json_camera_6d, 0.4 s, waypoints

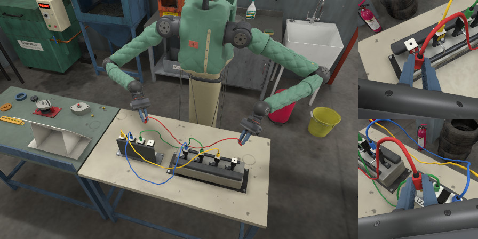R -203 1 1397, 31 94 -15, -88 23 -41, 15. L 348 122 1311, -48 86 15, -57 -44 69, 15. Base. Camera 2147, -2 -69 -72
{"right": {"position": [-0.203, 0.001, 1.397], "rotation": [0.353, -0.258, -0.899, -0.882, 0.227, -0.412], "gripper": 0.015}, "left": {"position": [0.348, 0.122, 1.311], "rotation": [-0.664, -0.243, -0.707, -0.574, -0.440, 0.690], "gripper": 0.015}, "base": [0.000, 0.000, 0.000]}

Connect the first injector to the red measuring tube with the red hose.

{"right": {"position": [-0.187, 0.048, 1.359], "rotation": [0.132, -0.412, -0.901, -0.949, 0.209, -0.235], "gripper": 0.000}, "left": {"position": [0.327, 0.159, 1.277], "rotation": [-0.457, -0.336, -0.824, -0.698, -0.439, 0.566], "gripper": 0.000}, "base": [0.000, 0.000, 0.000]}
